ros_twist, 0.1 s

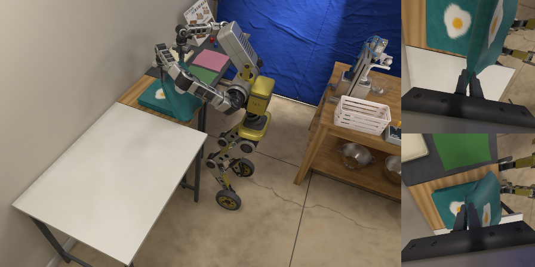R 504 -89 281, 0 0 -100, -100 2 0, 6. L 509 155 281, 0 0 -100, -100 2 0, 7. Base. Camera -259 1431 1385, 25 -64 -73, -91 -40 4

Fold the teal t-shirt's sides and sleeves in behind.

right_twist: {linear: {x: 0.046, y: -0.003, z: -0.027}, angular: {x: -0.03, y: -0.09, z: 0.00}}
right_gripper: {position: 0.006}
left_twist: {linear: {x: 0.046, y: -0.002, z: -0.028}, angular: {x: -0.04, y: -0.09, z: -0.01}}
left_gripper: {position: 0.007}
cmd_vel: {linear: {x: 0.000, y: 0.000}, angular: {z: 0.00}}
